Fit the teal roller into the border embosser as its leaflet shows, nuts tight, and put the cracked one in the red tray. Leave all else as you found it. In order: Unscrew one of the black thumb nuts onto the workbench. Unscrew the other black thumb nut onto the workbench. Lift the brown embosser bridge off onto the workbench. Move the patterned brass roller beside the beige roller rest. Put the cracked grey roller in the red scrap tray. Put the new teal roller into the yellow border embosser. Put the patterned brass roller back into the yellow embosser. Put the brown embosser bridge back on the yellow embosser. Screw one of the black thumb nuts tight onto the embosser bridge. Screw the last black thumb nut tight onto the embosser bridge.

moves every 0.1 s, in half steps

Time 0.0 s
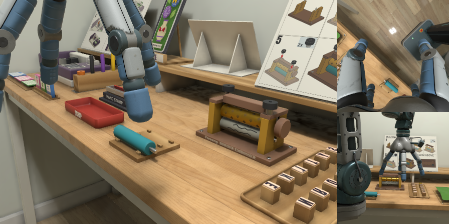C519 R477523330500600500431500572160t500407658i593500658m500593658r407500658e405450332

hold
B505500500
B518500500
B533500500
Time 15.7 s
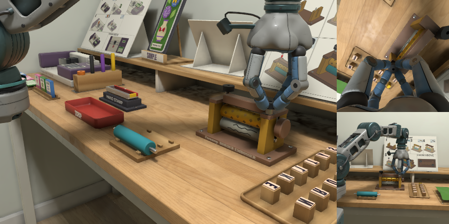C519 R548544389501600500581499558020t500481656i521500656m500520655r482500655e475479386

R496496507499386501500
R496496507499386501500
R493496507501386501500e501498499
R493496507501386501500e500496497
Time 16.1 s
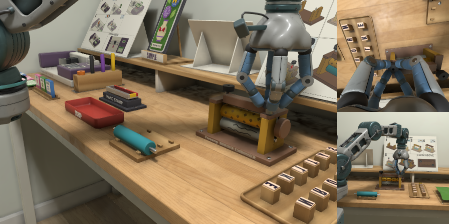C519 R548544390500600501511499599020t500480656i521500656m500520655r482500655e476478385

R495496506499386501500i483499491m501483491r516499491
R493496505499386501500i483499492m501483491r516499491
R493496505500388500500
R493496505500388500500i483499491m501483491r516499491
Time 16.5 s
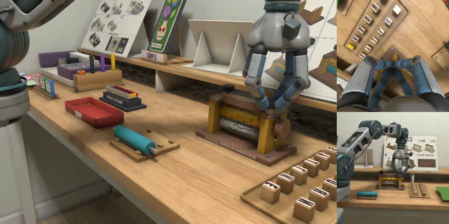C519 R548544390500600500434500575020t500480656i522500656m500519655r482500655e476476383

R494496503500390500500t500509496i487499494m501487494r512499494
R494496503500410503500t500503499i495500498m500496498r504500498
R496496502500442503500t500499500i501500500m500501500r499500500
R496498502500512500500t500497500i503500500m500503500r497500500
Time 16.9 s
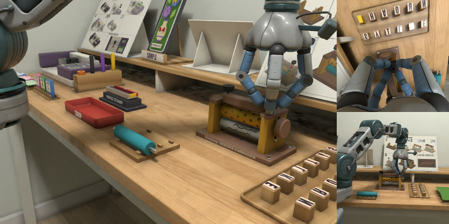C519 R548544390500600500405500531024t500478657i524500657m500521656r481500655e476476382

R496498502500576500500m500503500r497500500
R497498500500608500500
R499502499500614500500t500500499i501500499m500501500r498500500
R499500499500614500500i499500500
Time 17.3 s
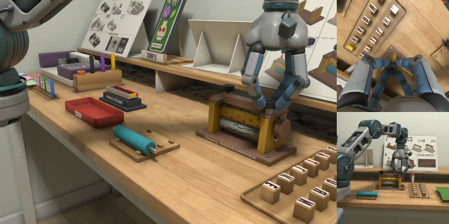C519 R548544390500600500444500583029t500475657i525500656m500523656r478500655e476476383

R499500501500614500500i499500500
R500500500500614500500t500502499
R499500499500612500500e503512511
R500500500501612501500
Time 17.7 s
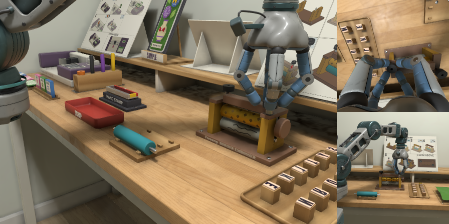C519 R547544390500600500534500594028t500476656i525500656m500523656r476500656e475477385

R500500500500614500500
R499500499500614500500r503500499
R499500501500612500500
R499500499501612501500r503500499
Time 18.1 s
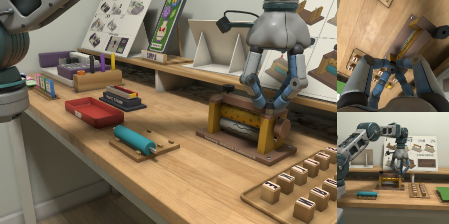C519 R548544390500600500593500537028t500476656i525500656m500523656r476500656e475479386

R499500499500612500500t500500501r504500499
R499500501500612500500
R500500503500612500500
R500500500500614500500
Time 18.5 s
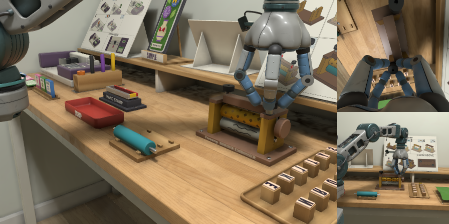C519 R548544390500600500590500456029t500476657i525500656m500524656r477500656e475480387

R499500501500614500500r504500498
R499500501500612500500
R500500500500612500500m500498499
R500500500500612500500m500497499
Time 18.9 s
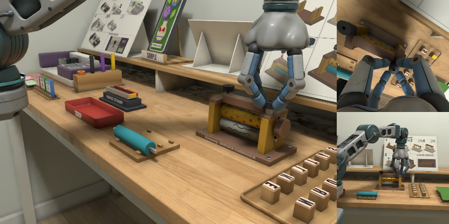C519 R547544390500600500528500404029t500476657i525500656m500524656r479500655e475481388

R500500500500612500500
R500498503499612499500m500497499
R500500500499614499500r501500500
R500500500500614500500m500498499r498500501
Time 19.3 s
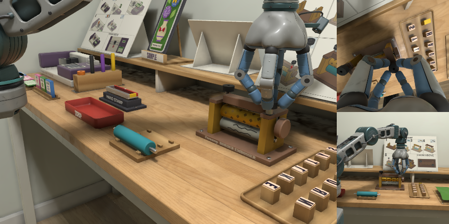C519 R547544390500600500447500415028t500476657i525500656m500523656r480500654e475484390

R500502500500608500500t500503501i498500501m500503501r493500503
R499502501500588500500i502500501m500504502r493500503
R499500499500564500500t500504501m500504502
R500500500499536499500t500502498i496500498m500496499r504500499
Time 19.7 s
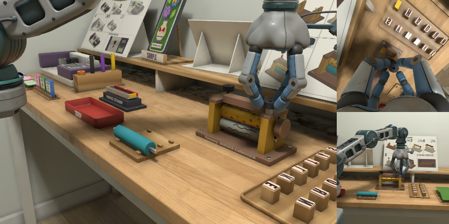C519 R547544390500600500409500458028t500479658i526500657m500526657r474500657e477488393

Rt500507495i486500494m500487494r514500494
Rt500511493i479500490m500479490r521500490
Rt500509495i484500492m500486493r514500493
R497498500500492500500t500506497i488500494m500491496r506500497
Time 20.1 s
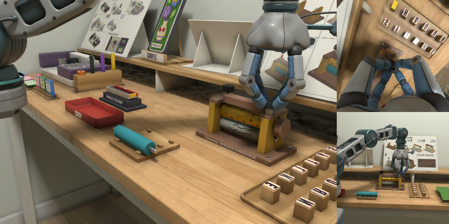C519 R548544390501600500408500460021t500481656i522500656m500521655r482500654e477487393

R499498501500452500500
R499498501500410500500t500507497i487500494m500490496r507500497
R499498501500390500500t500508496i485500493m500488494r510500495e491486483
R500498500500388500500t500510495i483499491m500485492r512500494e492472473
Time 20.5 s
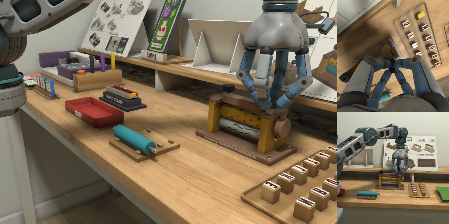C519 R547544390501600499451500413021t500481655i522500656m500521655r482500654e475485391

R500498500501388501500i482499491m500484492r513499494e499476477
R501498501501388501500i482499491
R501498501500388500500i482499491r513499493e500486492
R500498503501388499500i482499491r513499493
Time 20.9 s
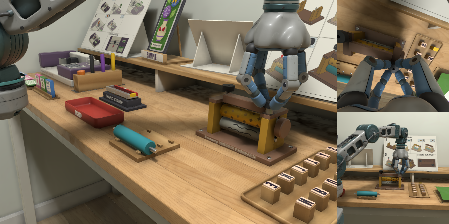C519 R547544390500600500531500405021t500481655i522500656m500521655r482500654e475482388

R502498504501386499500
R502498504500386500500
R500498506500386500500
R500498506500386500500
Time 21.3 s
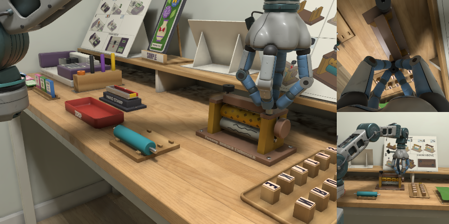C519 R547544389500600500591500460021t500481655i521500656m500521655r482500654e475480387

R500498506500388500500i483499491r514499492
R499498507500388500500i483499491r514499492
R499498507500386500500i483499491r514499492
R499498507500386500500i483499491r514499492
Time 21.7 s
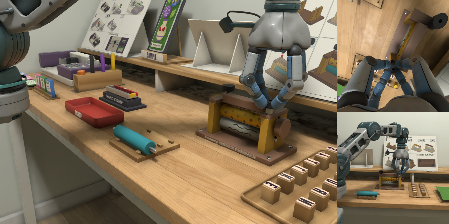C519 R548544389500600500591500540021t500481655i521500655m500521655r482500654e475478385

R498498509500386500500i483498491r514499492
R498498509500386500500i483498491r514498492e501498501
R496498507500386500500i483498491r514498492
R495498509499386501500t500509496i483498492r514498493
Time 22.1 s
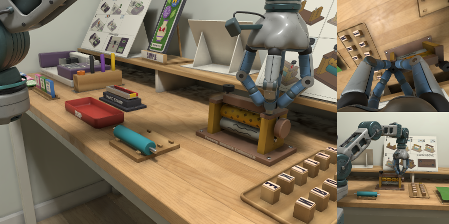C519 R548544389500600500531499595021t500481655i521500655m500520655r482500654e476477384

R496498507499386501500i483498492r514498493
R495498506500388500500i483498492r514498493
R495498506500388500500i483498491r514498492
R495498506499386501500i483498491r514498492
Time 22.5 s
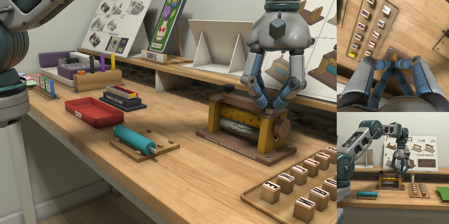C519 R548544390500600500450500587021t500480656i521500656m500520655r482500654e476476383

R493498505499386501500i483498491m500486493r514498492
R494498503500392500500t500508497i487498494m500489495r511498495
R494498503501412501500t500503499i496499498m500496498r504499498
R494498503501444501500t500499500i501500500m500501500r499500500
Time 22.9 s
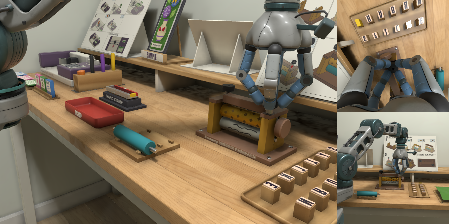C519 R548544390500600500406500533022t500480656i523500656m500520655r482500654e476475381

R496498502500512500500t500497500i503500500m500503500r497500500
R496500502500576500500
R499500501500608500500m500501500
R500500497499616501500t500501499
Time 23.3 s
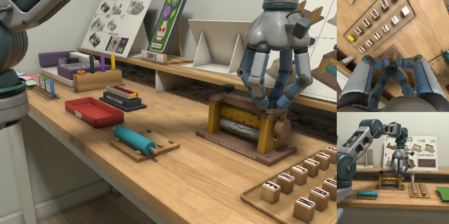C519 R548543390500600500435500576028t500475657i525500656m500523655r479500654e476475382

R499500499499616501500t500502499i499500500
R499500501500614500500r501500500
R499500501500612500500t500503499
R499500499500612500500
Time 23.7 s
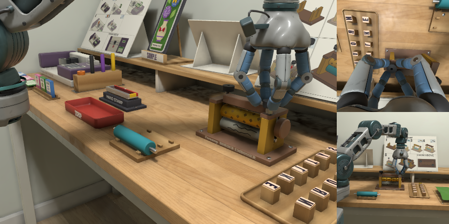C519 R548544390500600500514500599028t500476656i524500656m500522655r477500655e476476384

R499500499500612500500t500503498e498510511
R500500500500614500500r503500499
R499500501500614500500
R499500501500612500500r504500498
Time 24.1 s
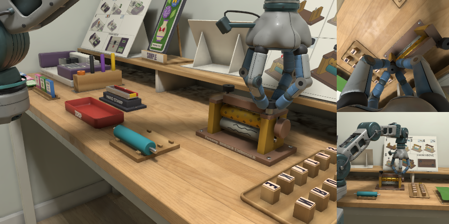C519 R548544390500600500577500564026t500477655i524500656m500522655r477500655e476478385

R499500501500612500500r505500498
R499500501500614500500t500501500
R499500501500614500500t500500501
R499498501500612500500t500499501r506500498
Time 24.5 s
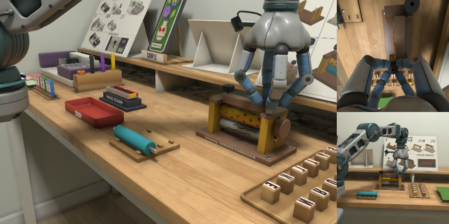C519 R548544390500600500597500475026t500478655i524500656m500523655r478500655e475480387

R499498501500612500500
R499500501500612500500r506500497
R500500503500612500500
R500500503500612500500m500498499
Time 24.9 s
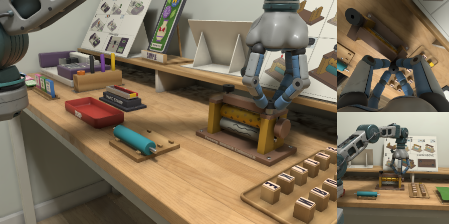C519 R547544390500600500547500412027t500477656i524500656m500524655r480500654e476481388

R500498503499612499500
R500498503499614499500e498504509
R500500503501614499500e497508503
R500500500501612499500r503500498e500518508
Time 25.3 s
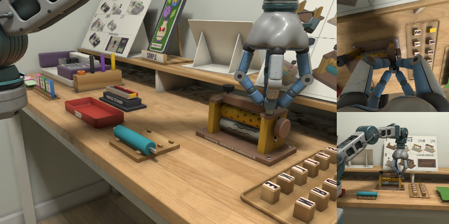C519 R547544390500600500466500406027t500477656i525500656m500524655r481500653e475483389

R500498500500612500500m500496499r502500499
R501500501500610500500t500501502i503500501m500504502r493500503
R501502499500590500500i502500501m500505502r491500504
R500502500500564500500t500502501r492500504
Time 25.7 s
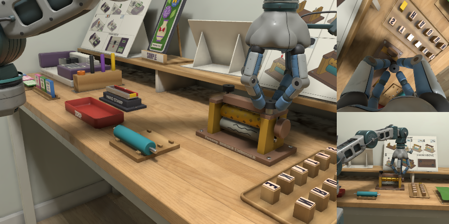C519 R547544390500600500413500451029t500478658i527500657m500526657r475500656e476489392

R499500499500534500500t500501499i497500499m500498500r499500501
Rt500505497i489500496m500489496r509500497
Rt500510495i481500492m500481493r518500493
Rt500511495i482500492m500483492r517500492
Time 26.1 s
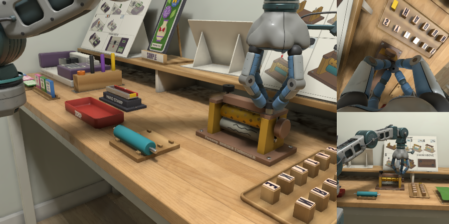C519 R548544390500600500408500460021t500480656i523500656m500520655r482500654e477489393

R499498501497492500500t500513494i481500490m500484492r514500493
R500498500499454499500t500508496i487500494m500491495r506500497
R499498499500412500500t500509495i485500493m500488494r507500496
R500498500500390500500t500510495i483500492m500486493r510500495
